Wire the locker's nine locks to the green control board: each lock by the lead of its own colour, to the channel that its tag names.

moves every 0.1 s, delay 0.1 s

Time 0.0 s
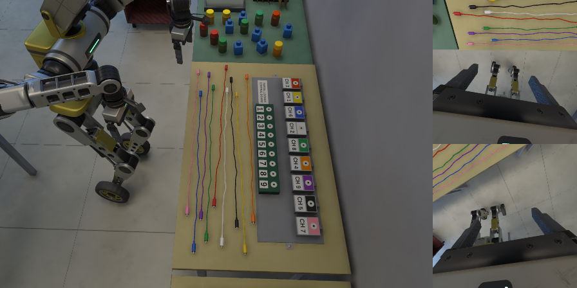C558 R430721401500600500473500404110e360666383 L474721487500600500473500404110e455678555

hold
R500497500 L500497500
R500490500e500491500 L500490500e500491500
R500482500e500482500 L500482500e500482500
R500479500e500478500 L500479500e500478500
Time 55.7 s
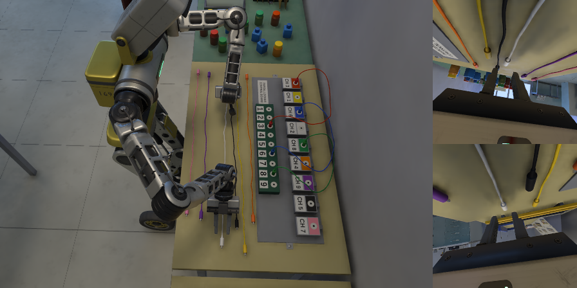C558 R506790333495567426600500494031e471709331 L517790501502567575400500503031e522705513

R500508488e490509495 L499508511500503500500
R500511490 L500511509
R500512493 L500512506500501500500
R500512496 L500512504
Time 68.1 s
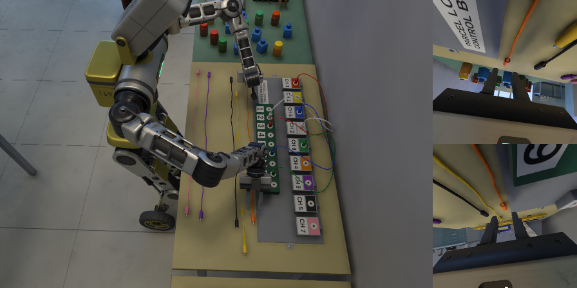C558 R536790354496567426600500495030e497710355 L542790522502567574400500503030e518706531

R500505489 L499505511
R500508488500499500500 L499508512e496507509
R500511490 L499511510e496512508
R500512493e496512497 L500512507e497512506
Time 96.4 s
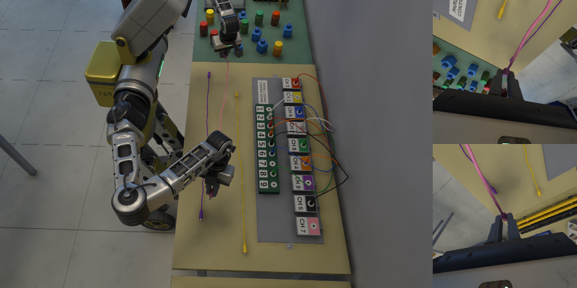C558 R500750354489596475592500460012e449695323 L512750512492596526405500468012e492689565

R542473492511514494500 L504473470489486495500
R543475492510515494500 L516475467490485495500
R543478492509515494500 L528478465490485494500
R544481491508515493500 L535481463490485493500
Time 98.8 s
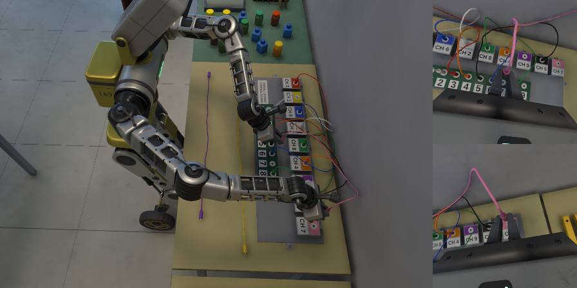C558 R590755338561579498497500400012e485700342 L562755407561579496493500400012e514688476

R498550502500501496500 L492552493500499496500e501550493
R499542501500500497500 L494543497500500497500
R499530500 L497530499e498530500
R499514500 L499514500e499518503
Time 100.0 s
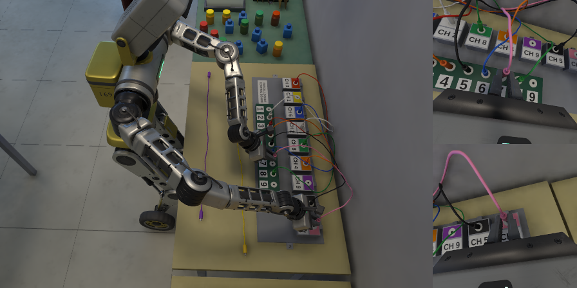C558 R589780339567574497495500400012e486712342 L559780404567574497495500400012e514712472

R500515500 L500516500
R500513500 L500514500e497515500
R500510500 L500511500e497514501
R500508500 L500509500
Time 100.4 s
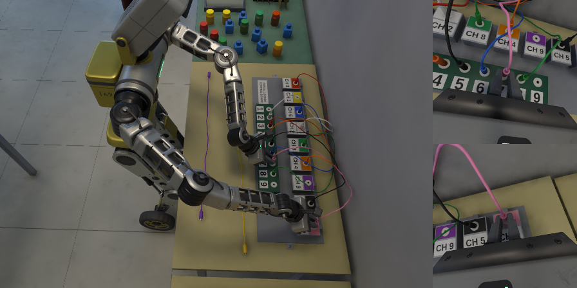C558 R589786339567574497495500400012e487715344 L559787403567575497495500400012e513717471

R500510500 L500508500
R500512500 L499509500
R498516500 L499512500
R498519500 L498516500
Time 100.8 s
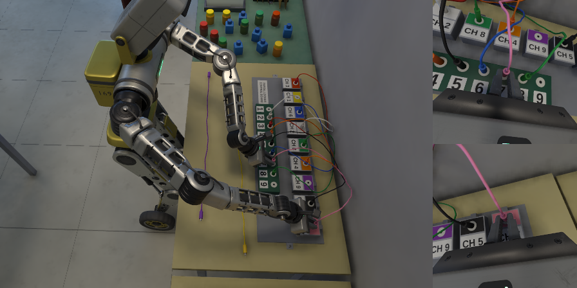C558 R589789339568573497495500400012e487718345 L559789404568573496495500400012e512720471

R497520500 L498516500
L498513500
R498513500 L498509500e500508504
R499504500 L499503500e502506506
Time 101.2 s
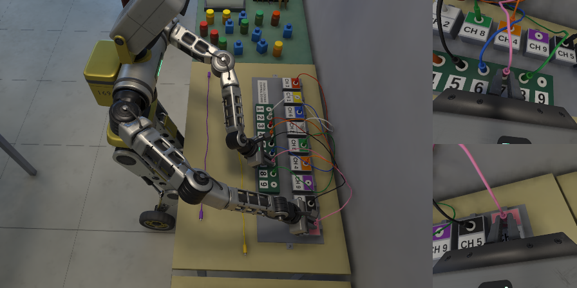C558 R589790339570572497495500400012e487719346 L559790404569572496495500400012e511722470

R499499500 L499499500
R499498500 L499499500500500502500
hold
hold
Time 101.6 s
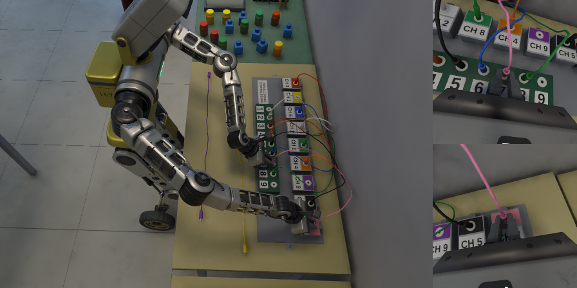C558 R589790339567574497495500400012e487718345 L559790404567574497495500400012e512723472

R499499500500500500500
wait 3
R500499500
hold
hold
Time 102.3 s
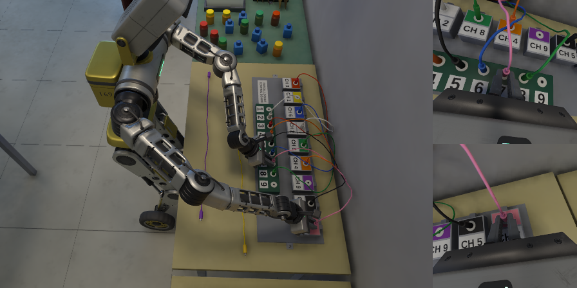C558 R590790339567574497495500400012e487718345 L559790404567574496495500400012e512723472

hold
R499499500500500500511 L499499500500500500511
hold
hold
R500500500
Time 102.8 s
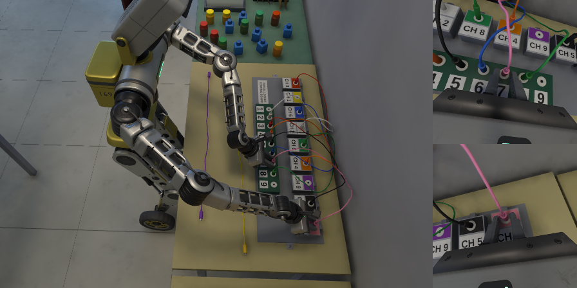C558 R589789339567574497495500400023e487718345 L558790403567574496495500400023e512723472

R500498500 L500498501
R496488500 L496488502
R490477499499499502500 L492478504501501501500
R484470498495495506500 L489470509505505505500
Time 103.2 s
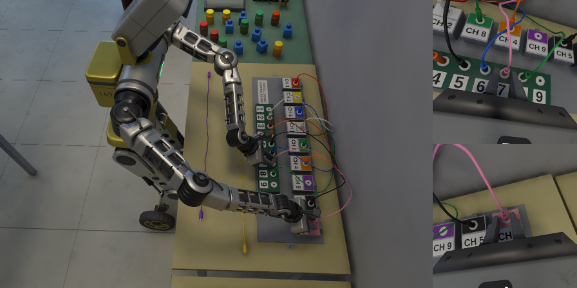C558 R588786339567574497495500400023e486716344 L557787404567574496495500400023e513722473

R481468498491491509500 L487468516510509509500
R478470497489489511500 L485470522511511511500e512472521
R476474495489489511500 L485473526511511512500
R475477495489489511500 L486477530511510511500
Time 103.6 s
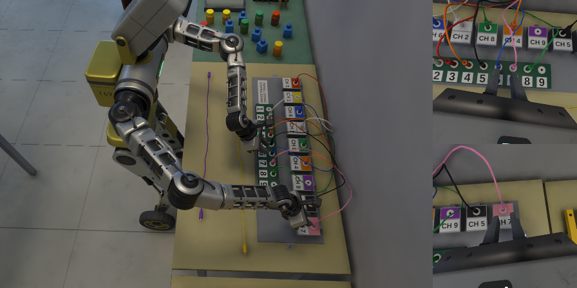C558 R581774338558581495507489401023e481705337 L552775410558581498483510402023e518711481

R475482495489489512507 L486481534512510511507
R474485494489489512500 L486484537512511512500
R473488494489489511500e491485495 L486487539511511512500
R473491494489489511500 L486491541511510511500e502486530
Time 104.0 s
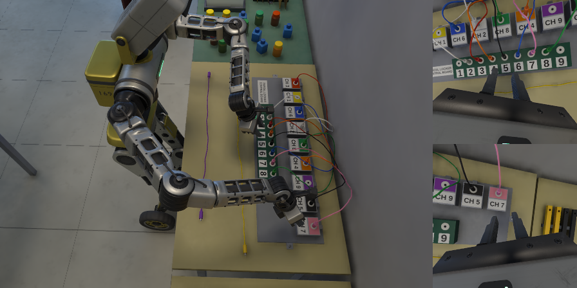C558 R568765336543590489529474408030e476698334 L546765427543590505462523410030e521703493

R473493493490489511500 L486494543512510511500
R473497493490489511500 L487497543512510511500
R474500493489489511500 L488500543512510512500
R475503494489489512500 L488503543512511512500
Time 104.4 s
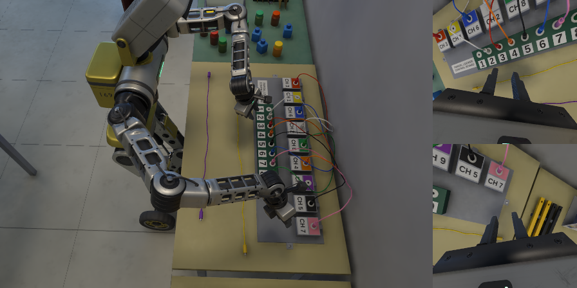C558 R557762333531593482547468418030e471694332 L541762443532594514447530421030e522699506

R475505494489489512500 L488505541511511511500
R476508493489489511500 L489508540511510511500e497498521
R477510493489489511500e496502497 L489510539511510511500
R478512495489489511500e498505498 L490511536511510511500
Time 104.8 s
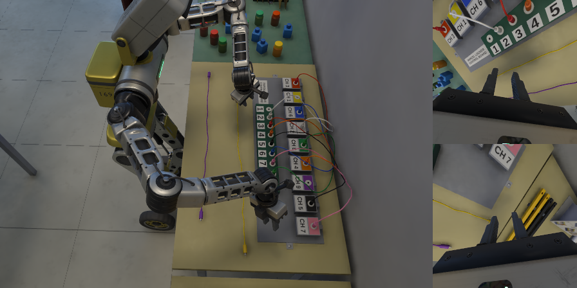C558 R545765330518593469568466435030e468693330 L536765464518594528428532439030e521698517

R479514495489489511500e500506499 L491513534512510511500
R481515495489489511500e501510499 L492515532512510511500
R483516495489490511500 L492516530511511511500
R484517496489490511500 L493517526511511511500
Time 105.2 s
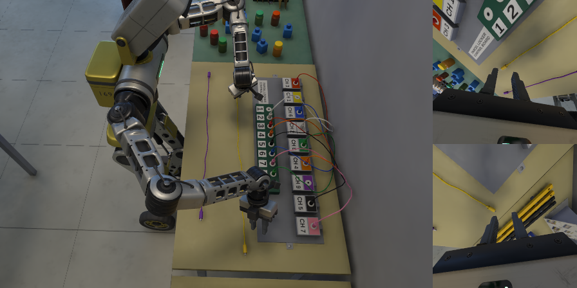C558 R536771329508590456583470453030e468696330 L532771479509590542414529457030e520699523

R486518497490489511500e505509502 L494517524511510511500
R487519497490489511500e507513503 L494518521511510511500
R489519497489489511500e510513505 L495519518511510510500
R492519498489489511500e510514505 L496519514511511510500
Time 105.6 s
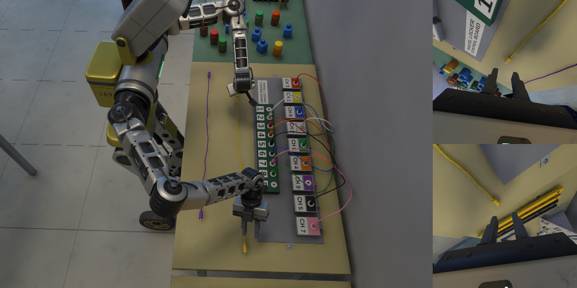C558 R530779327501582443594479472030e470700331 L530779489503583556405520476030e520704524

R493519498489489511500e512513507 L497519511511511511500
R495518499489489511500e513511510 L498518508511510511500
R497516500490489510500e512514509 L499516506510510510500
R499512500492492508500e507514506 L500512503508508508500
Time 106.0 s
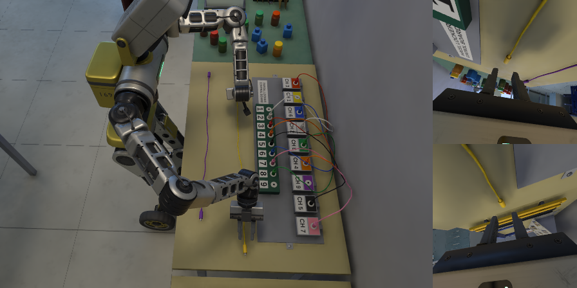C558 R527787327499572431599493491030e476706334 L529787493500572569400506494030e521709518

R500508500494494506500e505512505 L500508501506506505500
R500504500e503506503
Re500500500
L500500500500500500500
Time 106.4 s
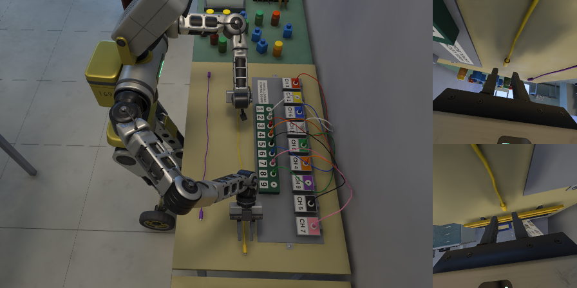C558 R527790327499567426600500499030e478711336 L528790494501567574400500501030e522713512

hold
R500501498500500500491 L500500501500500500491
R500503493 L500502506
R500505488 L499505510
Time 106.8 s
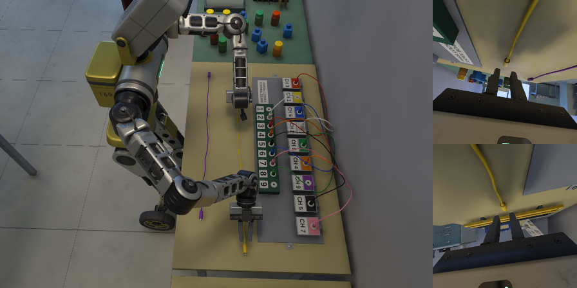C558 R527790326499567426600500499021e478711336 L528790494501567574400500501021e522713513

R500508488 L499509511
R500511490 L500511509
R500513494 L500512507
R500512496 L500512504
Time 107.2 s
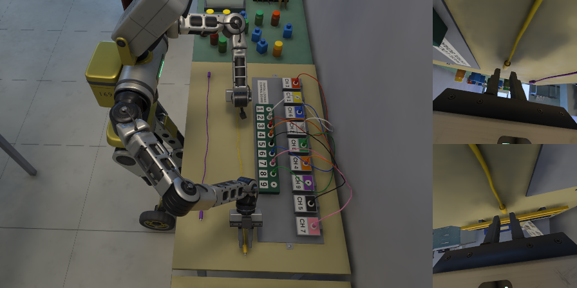C558 R527793321499567426600500499021e477712335 L528794498501567574400500501021e521714515

R501509498 L500510502
R500507500 L500507500
hold
hold
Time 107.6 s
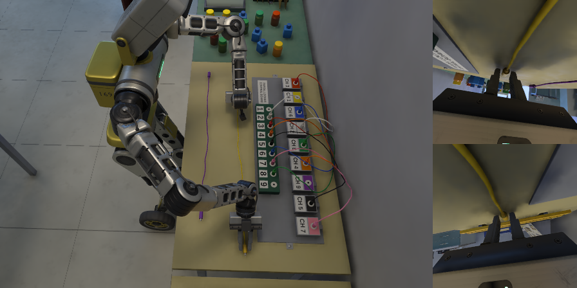C558 R527798321499567426600500499021e478715336 L528798499501567574400500501021e521717515

R500500500500500500479 L500500500500500500479
hold
hold
hold
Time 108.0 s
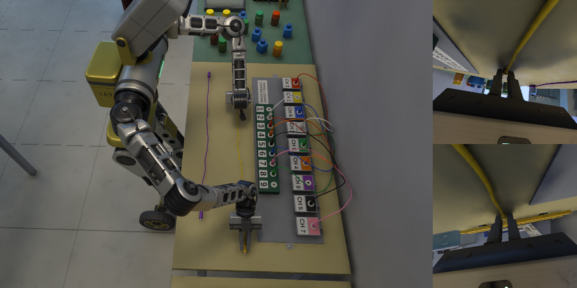C558 R527798321499567426600500499012e478715336 L528798499501567574400500501012e521717515

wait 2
R501489501503501500500 L500489499497499500500
R501477503507501500500 L501477498493498500500
R502463507511503500500e486476488 L503464498489497500500e498468525
R503454511514505500500 L506455498486495500500
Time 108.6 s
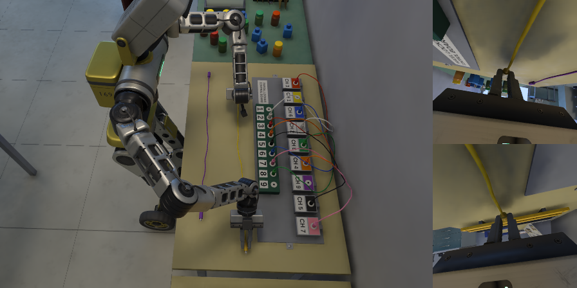C558 R527791321498572431600500497012e476712334 L529791499500572569400500499012e521713519

R506451515515506500500 L509451499485493499500
R507452517515507499500 L512452502485492499500
R510454520515508499500 L515454503485490498500
R511456523515509499500 L517457504486489498500
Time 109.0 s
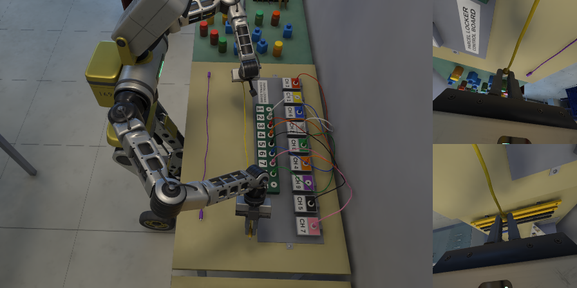C558 R530770328494586449599499488012e470702330 L533770499494586550401500489012e517699534

R512460526514509498500 L520460505487488497500
R513463527513510497500e509486507 L522462505487488497500
R514466528513511497500e509485508 L523466506487488496500
R514468530513511497500 L524469506488487495500
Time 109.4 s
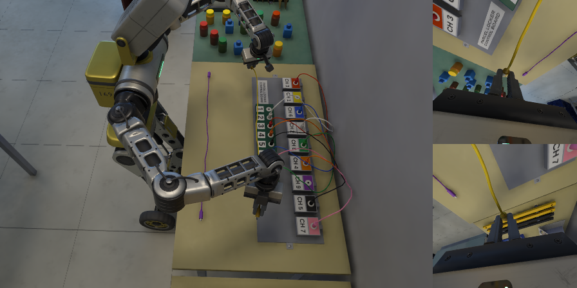C558 R535754338492594467597500475012e472696332 L541754500491594533404500473012e511692544

R515471531512511496500 L524471506489486495500
R515474532511511496500 L525473507489486495500e493491506
R515476534511511496500 L526476507490486494500
R516478536510511495500 L526478507491485493500
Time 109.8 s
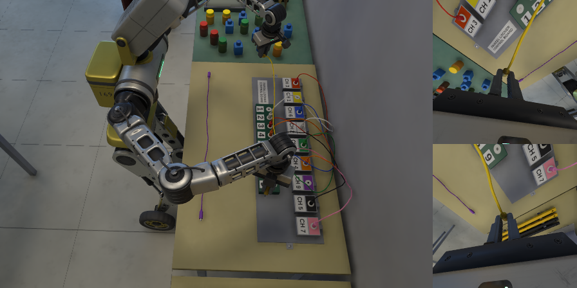C558 R543740353494599488590500457012e477692336 L553740503493599511412499452012e507689549

R516480537510512494500 L526481507491485493500
R515483539510512494500e511492511 L527483507492485493500
R515485541509512494500 L527485506492485492500
R516487542509512494500 L527487505493485492500
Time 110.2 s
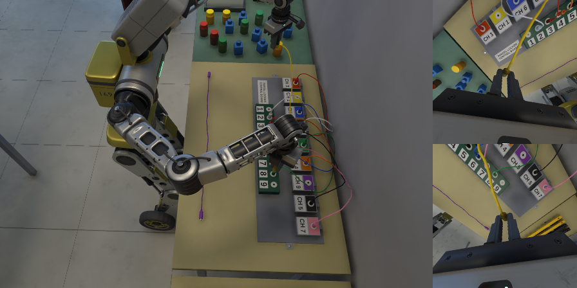C558 R550731370502600503581500442012e482689341 L565732506502600497426500433012e506687549

R516490543509512493500 L527490505493485492500
R515493545508512493500 L527492504494485491500
R514495548507512493500e511496514 L526495503495485491500
R514497551507513492500e511495515 L525498502495485491500
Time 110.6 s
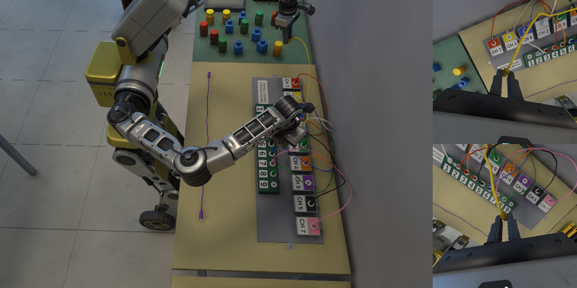C558 R557727389514598513569500428012e487688346 L577727508516598489443500418012e506687549

R513500552507512492500e511497516 L525501500495485490500
R512504552507511492500 L523504499495486490500
R511507552506511492500 L521507497496487491500
R509510552506511492500 L519509496497487491500e500502500
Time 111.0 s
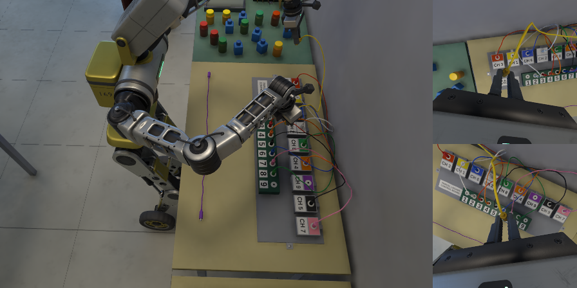C558 R564728412529594519555500416012e493686354 L587728507532594487463500407012e507689548

R506513551505510492500 L517513494498489491500
R505516550505509492500 L515516492498490491500
R503519549504508492500e513503528 L513521491499490492500
R501522548504507493500e512503530 L511523490499491492500
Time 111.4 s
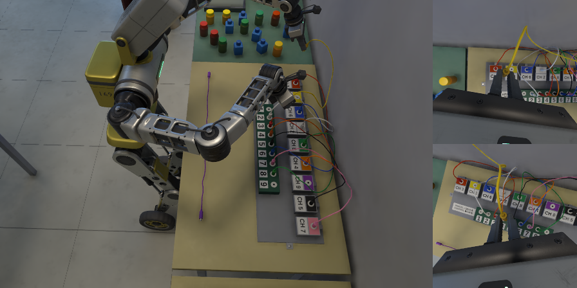C558 R567733432541589520543500410012e500688364 L594733505545589489477500403012e508691548

R499525546504506493500e512507531 L507526488499493492500
R498529543503505493500 L505528487499494492500
R496533540503505493500 L503532485499495492500
R494536537503504493500 L502536484499496493500
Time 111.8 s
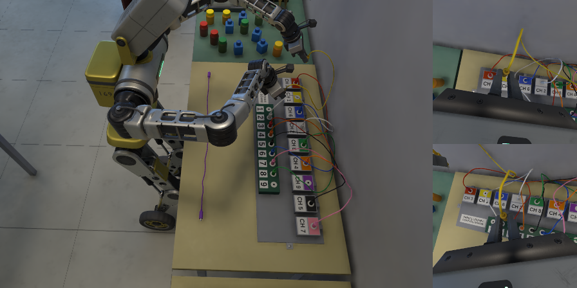C558 R567746454554582519534500406012e505691378 L598746499557582494490500400012e510695547

R493539533502503494500 L500540484500497494500
R492542528502502495500e504524527 L499543485500498494500e507517491
R492546522502501495500e502526522 L498546487500499495500e502508495
R493546516502501496500 L497546489500499496500
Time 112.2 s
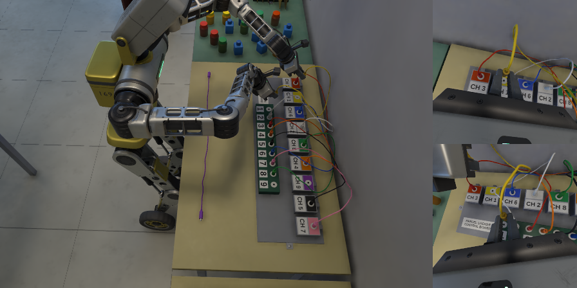C558 R564764468562577519530500405012e509701391 L597765492565576496494500400012e512702543

R495539510 L498539492e502527494
R497529504500500499500e499518508 L499530497e501524495
R499515501 L500515500e500510498
Le501501498
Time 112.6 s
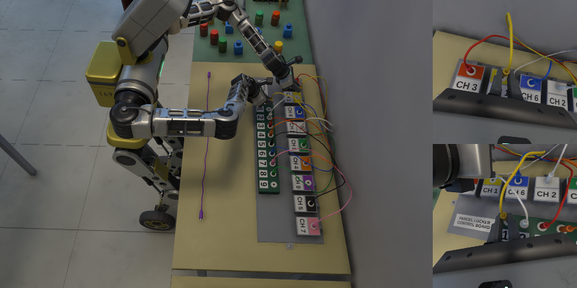C558 R562780472564574519529500404012e508712397 L597780489566575497495500400012e514711540

hold
L500500500
R500502500 L500502500
R500508500 L500507500
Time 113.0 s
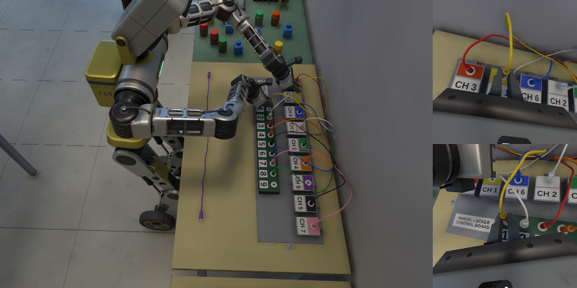C558 R562780472564574519529500404012e508712397 L597780489567575497495500400012e514711539

R500514500 L500513500
R500514500 L500514500
R500512500 L501512500
R499509500 L500509500
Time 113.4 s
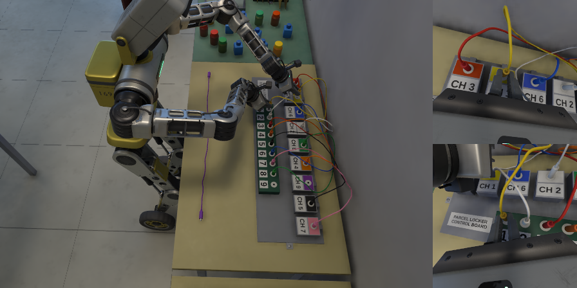C558 R563785472564574519529500404012e508716398 L597785489566575497495500400012e515714538

R500508500 L500508500
R500509500 L500510500
R499511500 L499514500
R499515500 L498520500
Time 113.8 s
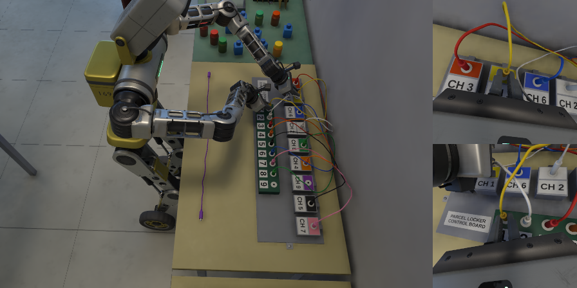C558 R562788472565574520529500404012e507718399 L597788489567574497495500400012e515716537

R499517500 L498524501
R499516500 L498523501
L498516500
R499506499e501496501 L499508500
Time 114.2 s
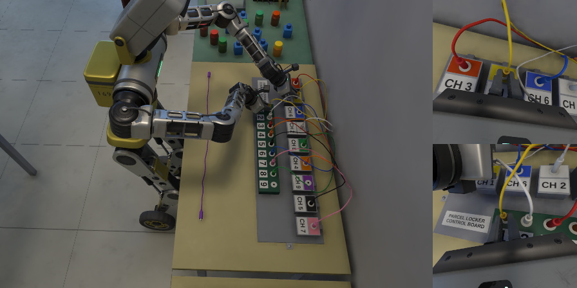C558 R562790472566572520529500404012e507720399 L597790489569572497495500400012e514718537

R500500499 L500501500e502494499
R500499499 L500499500e502493499
L500499500500500501500e501496499
hold
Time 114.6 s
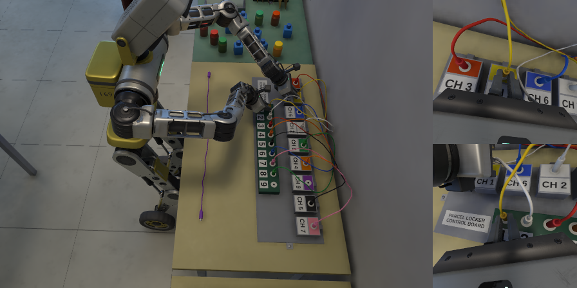C558 R562790472564574520529500404012e507719399 L597790489567574497495500400012e515717537

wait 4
L500498500
hold
hold
R500499499500500500511 L500498500500500500511
hold
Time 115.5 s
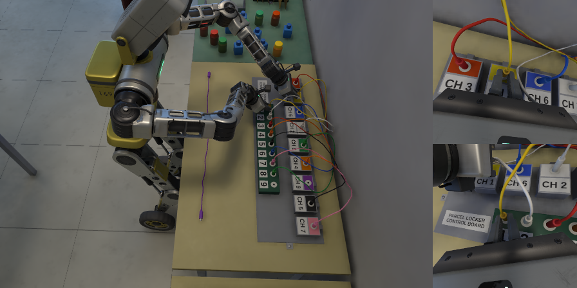C558 R562790472564574520529500404012e507718399 L597790489567575496495500400012e515716537

hold
hold
hold
hold
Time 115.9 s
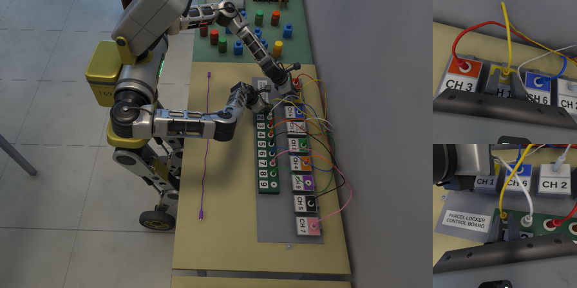C558 R562790472564574520530500404012e507718399 L597789489567575496495500400023e515716537

hold
hold
R497494499 L497495500
R493484497 L492484501
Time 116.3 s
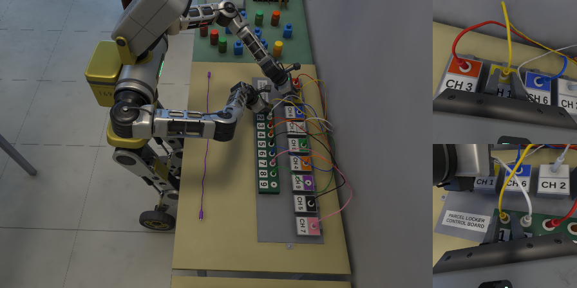C558 R562789472564574520529500404023e507718399 L597789489566575496495500400023e515716537

R488474491497498502500 L486474503503503502500
R483469482492495506500 L479469505507507507500
R479468474488492509500e503462477 L472468507510510510500
R475471467487491510500e499461474 L467471509512511511500e496484510
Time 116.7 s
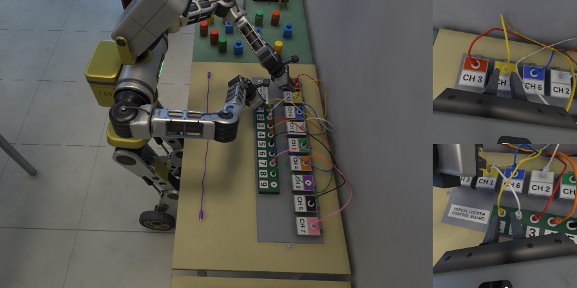C558 R556778466559579517534495406023e508710393 L589777491562579497488506401023e513709543

R472474462488491509500e496465471 L463475511512511511500e489473514
R471478458488491509500 L460478513511512512500
R471483454487491510507 L458481514511511512507
R470487452487492510500 L457487515511511511500
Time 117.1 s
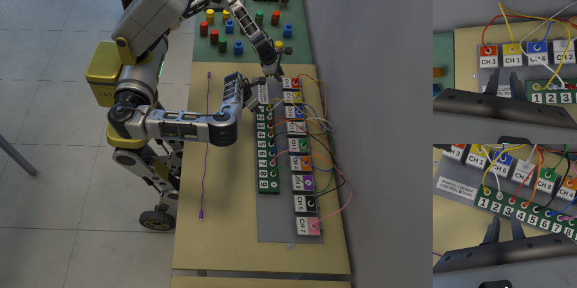C558 R544767450545589509548484414023e506695380 L573767496548587503469520407023e508698550

R470490451488492509500e485479465 L457490515511511511500
R470493450488492509500 L457493515511510511500
R470496449488492509500 L457495515511510510500
R470499448488492509500 L457499516511510510500e487492510
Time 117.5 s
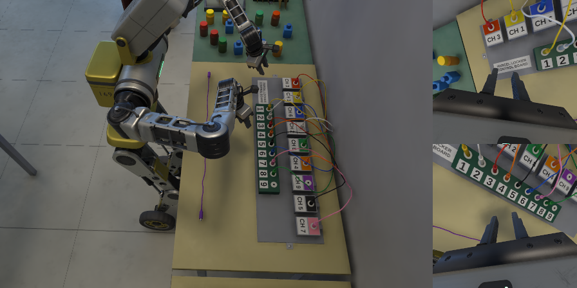C558 R530762429532595498561477424030e500686365 L554762503536593511451529418030e501694557

R470501448488492509500 L457501516511510511500e489494508
R471503448488492509500 L457503515512510511500e491497507
R473506449488492509500 L459506515512510511500
R475509450487492510500e481499477 L464508515511511511500
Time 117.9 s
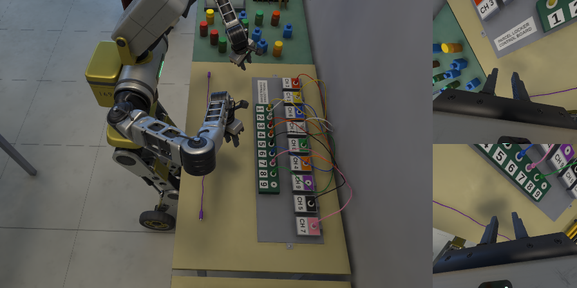C558 R518763409522597487571474435030e490683351 L538763510526594521436533430030e496692562

R479511451487492510500e483500481 L471510514511511512500
R485512453487492510500e486502485 L479512512512511512500
R488514456487491509500e489509486 L483514510512511511500
R488516459487491509500e490519484 L484516509512511511500
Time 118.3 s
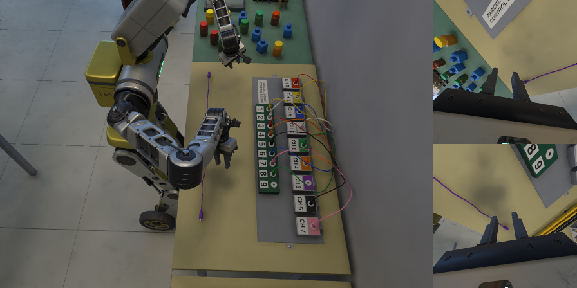C558 R508768386510595469584476451030e482684342 L524767516515592536419532451030e496692562

R486517462487492509500e491526485 L483517508512511511500
R485518465488492509500e491527487 L482518507511511511500
R483518469488492509500e494522491 L481518506511511511500
R482519473487491509500e500517497 L479519505512511510500
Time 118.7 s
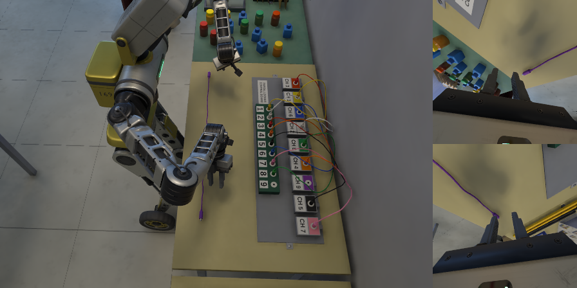C558 R501775370501588453592481467030e477694336 L516775520507586550408525471030e502694557

R481519478487491509500e506511502 L478519504512511510500
R479519482488492509500 L476519505511511511500
R479518486488492509500 L474519506511510511500
R482518490488491509500 L472518507511510511500
